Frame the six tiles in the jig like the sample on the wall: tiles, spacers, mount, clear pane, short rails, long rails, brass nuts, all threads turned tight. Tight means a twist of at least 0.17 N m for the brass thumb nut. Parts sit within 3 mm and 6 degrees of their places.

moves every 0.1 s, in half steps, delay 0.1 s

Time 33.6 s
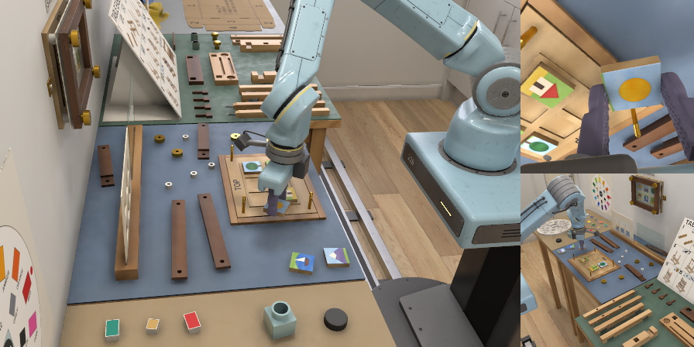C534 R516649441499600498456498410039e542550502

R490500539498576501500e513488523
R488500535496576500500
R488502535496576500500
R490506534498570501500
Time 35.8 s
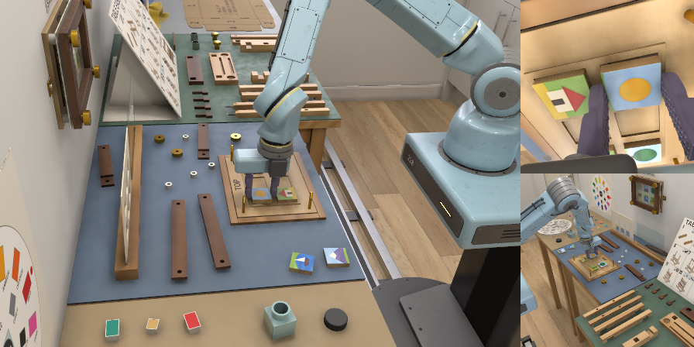C534 R513657454498600497401497485039e543551508

hold
hold
hold
R500500500502500499510
R502500499502500499506
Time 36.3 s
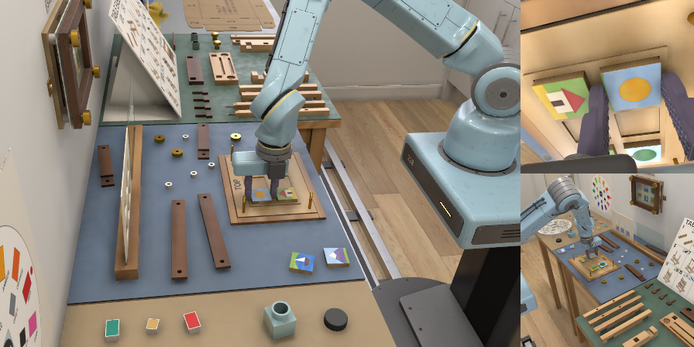C534 R513657454500600500401500485039e542552506

R502500499500500500500
hold
hold
hold
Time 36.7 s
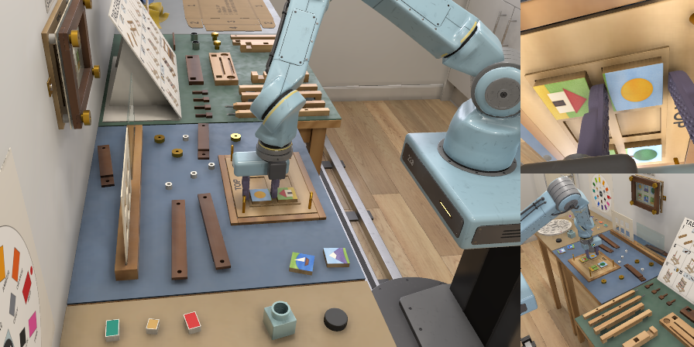C534 R513657454500600501401500485045e542551506

R500488500
R499476498500500500504
R504462488500502500500
R510456472500506500500
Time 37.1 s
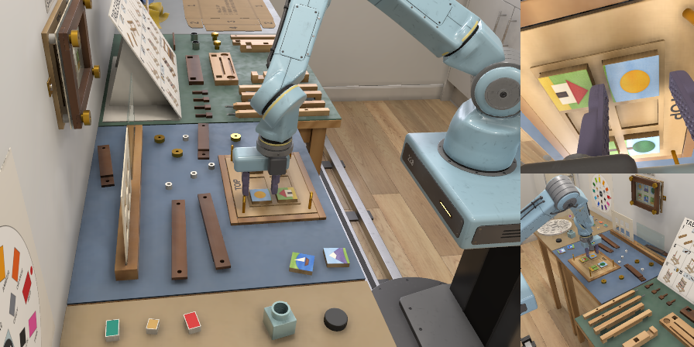C534 R513653454500600501401500485049e543550506

R525468445500512500500
R533488417500518500500e495492444
R538498403500520500500e489502431
R539500404500520500500e492502426
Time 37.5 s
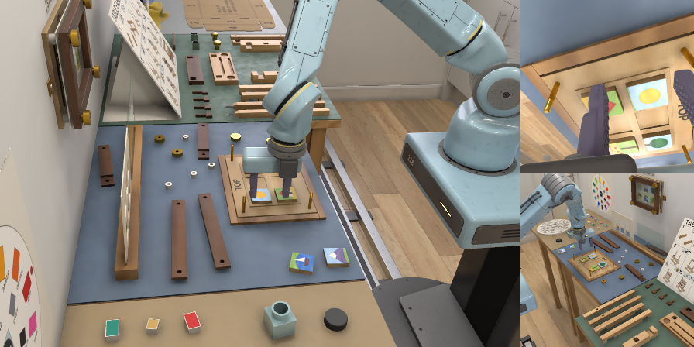C534 R518648442500600501400500493049e545545499

R539500404500522500500e495502424
R538500403500522500500e496506422
R537502405500520500500e499508423
R536504412498520501500e501510428
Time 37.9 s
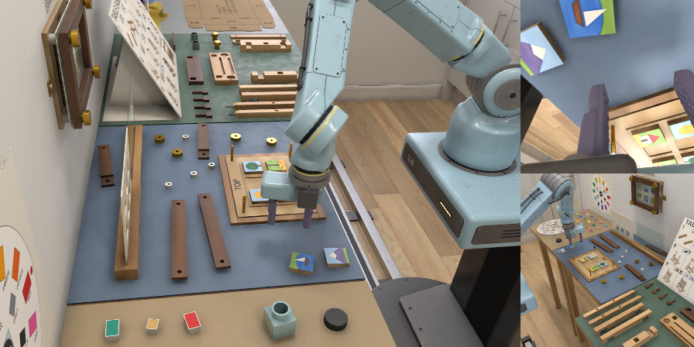C534 R527648418500600500401500512049e543546482

R526514442498514501500e497514450
R512522471e492518471
R503518492500502500500
hold
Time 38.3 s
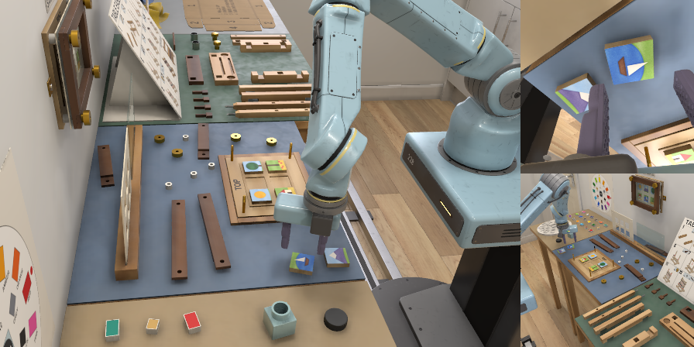C534 R531651408499600500402499520049e543549470

hold
hold
R498518501
R498536501500498500500
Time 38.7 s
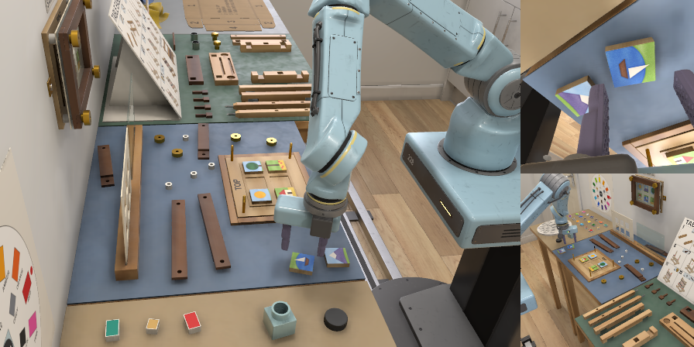C534 R531652408499600500402499520049e542550470

R499538498
R500526500
R498514501
R496504501
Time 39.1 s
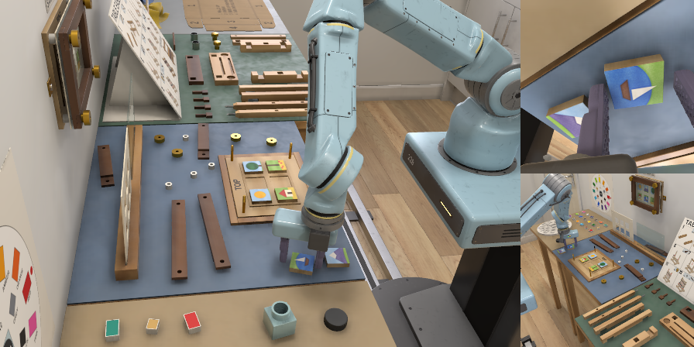C534 R531658408499600500402499519049e540554468

hold
R498498501
R498500501500500500487
R500500500
hold
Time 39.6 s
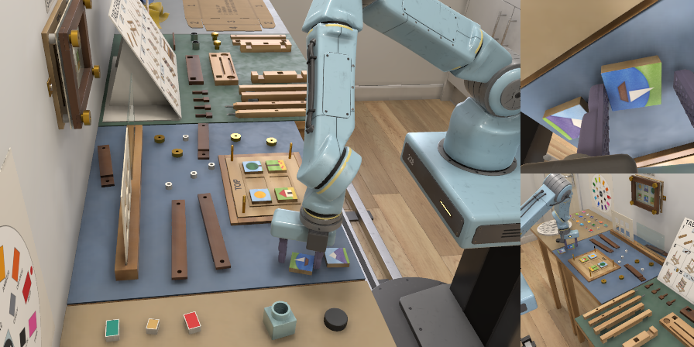C534 R530659408499600500402499519047e540554468

hold
R500500500500500500494
hold
hold
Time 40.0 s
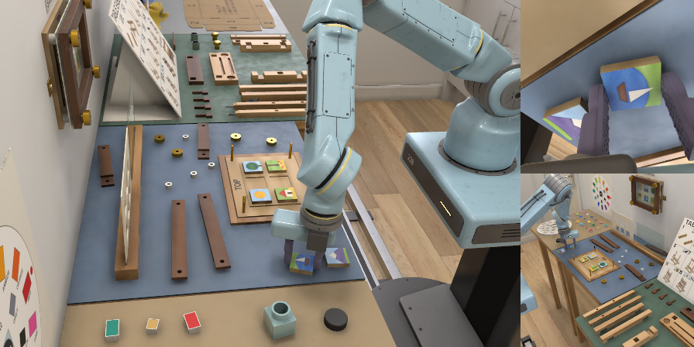C534 R531659408499600500402499519039e540554468

hold
R499468507
R497442519500498500500
R495450552499492503500e516460556
R489474584499486503500e513468579
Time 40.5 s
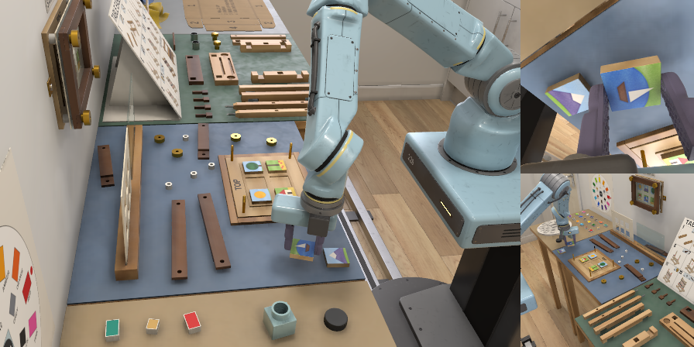C534 R530651411499600500402499518039e542550471

R486488603498482501500e512474588
R488496604498482501500e513478585
R487500607499482503500e517480586
R487500607499482503500
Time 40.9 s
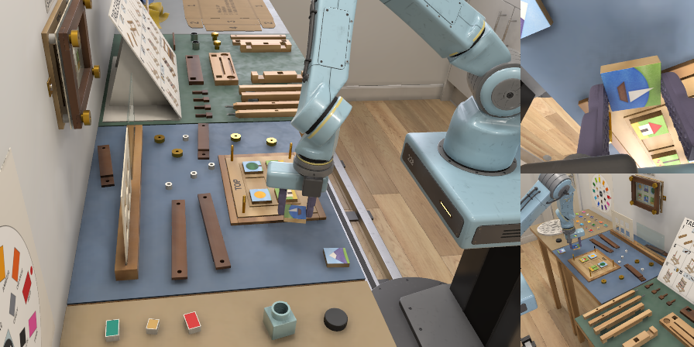C534 R528649433497600498400497505039e545543489

R488500608498482501500
R487500607498484501500
R486500603499484503500
R487506596499484503500e524500576
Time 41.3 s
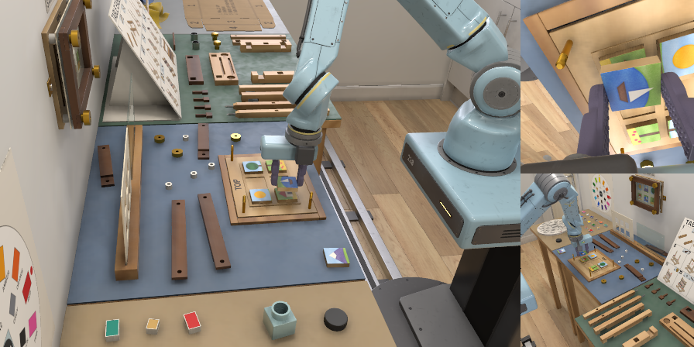C534 R525649457496600497400496492039e551540507

R492518566498490501500
R497528529498496501500
R499520507
hold
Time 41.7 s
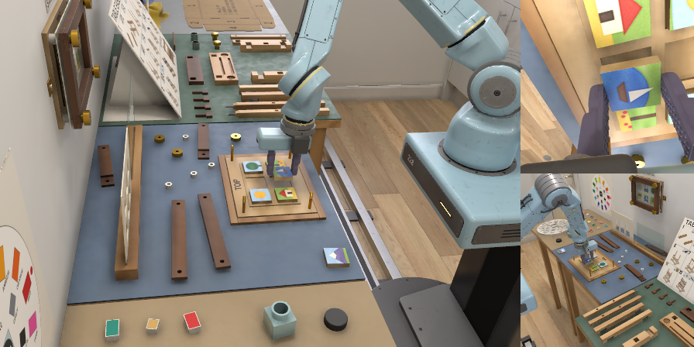C534 R523653469495600495401495485039e553542518

R500500500
hold
R500502500
R500508500
R498516501502498499500
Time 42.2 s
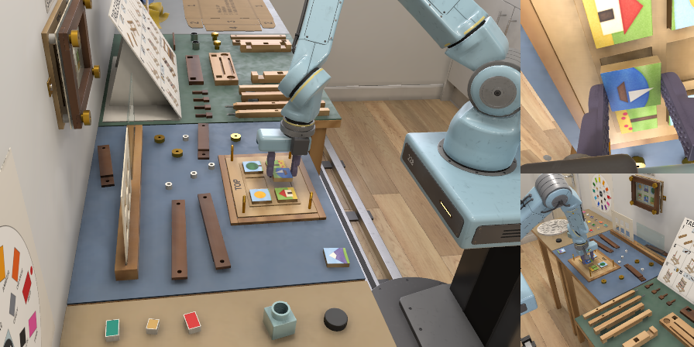C534 R523653469495600496401495485039e553542518

R498516501
R500510500
R501504502
R501502504
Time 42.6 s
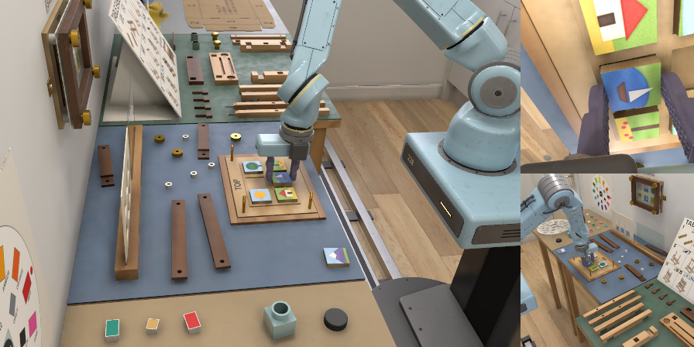C534 R523656469496600496401495484039e551544517

R503502501502500499500
R502502499505500496500
R500502500507500495500
R498502501507500495500
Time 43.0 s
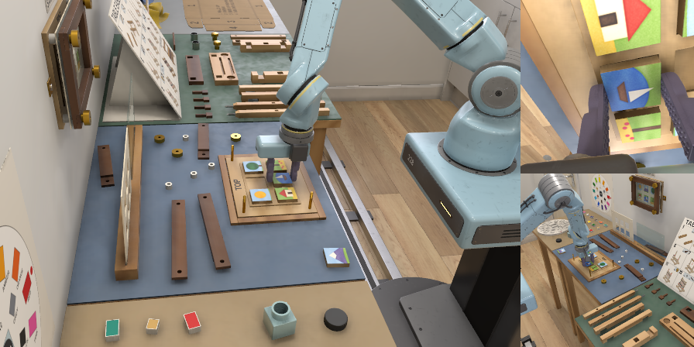C534 R524657469497600499401497484039e550544516

hold
hold
R500500500
hold
R500500500500500500510
R502500499500500500506
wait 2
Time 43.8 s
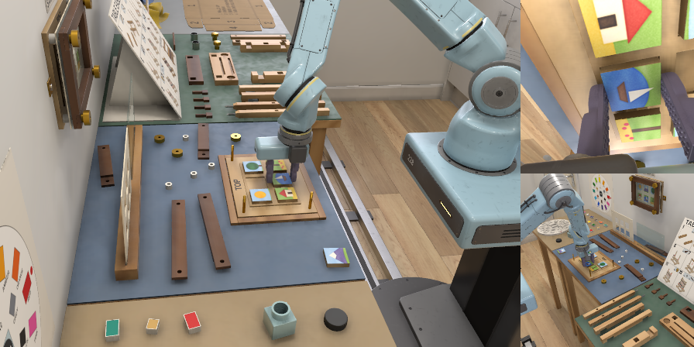C534 R524657469499600501401499484039e550545515

hold
hold
hold
hold
R500488500
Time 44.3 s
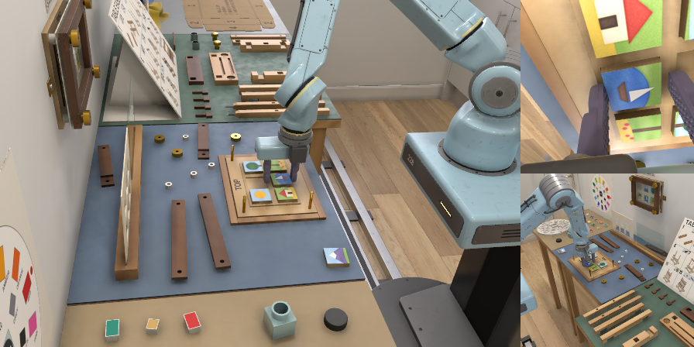C534 R524657469499600501401499484045e550545515

R502474499500500500504
R503456492
R508448477500502500500
R522458448e512474471
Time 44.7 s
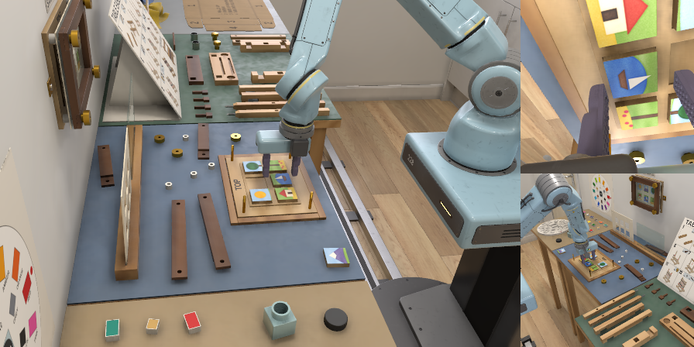C534 R524652469499600501401499484049e553541515

R535478421500504500500e495486450
R540492406e486494434
R542498401500504500500e483500427
R542500401499504498500e483504425
